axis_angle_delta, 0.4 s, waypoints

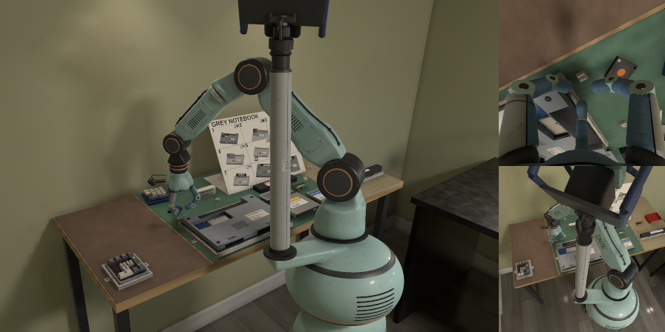R 337 395 894, 0 0 -100, 80 -59 0, 32, tips 0 -24 133, 21 12 132, -21 12 132. Base. Camera -958 622 1617, 86 -32 -39, -33 -94 3

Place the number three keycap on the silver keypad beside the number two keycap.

position: 0.1 0.4 -4.0; rotation: -0.49 0.84 0.22 0.4; gripper: 3.2; thumb: 0.0 0.0 0.1; index: 0.0 0.0 0.0; middle: 0.0 0.0 0.0
